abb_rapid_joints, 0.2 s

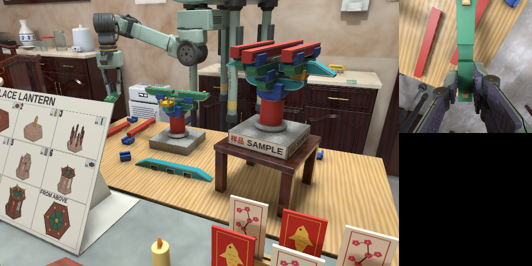R joints 71 106 -77 123 -69 92 7, 604 -38 161, 0 0 -100, 74 -67 0, 19. Torso joints 615. Base. Camera 1069 962 421, -62 -68 -39, -73 68 -2
MoveAbsJ [70.7,106.4,-76.6,123.4,-68.9,91.9,6.9], vmax, fine, tool0;
g_MoveTo 19.0;
Set_torso [615.1];
Set_base [0.0,0.0,0.0];

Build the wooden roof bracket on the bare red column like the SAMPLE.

MoveAbsJ [68.5,108.3,-71.1,122.9,-64.3,95.2,1.6], vmax, fine, tool0;
g_MoveTo 10.4;
